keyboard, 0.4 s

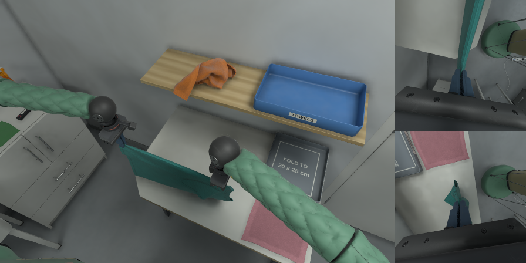R 38 779 362, 0 100 0, -43 0 -90, 3. L -358 778 548, 0 100 0, -43 0 -90, 3. Base. Camera 1072, -5 79 61, 100 7 0

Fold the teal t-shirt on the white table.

R> a13 r44 s29 x3 L> a14 r45 s29 x3
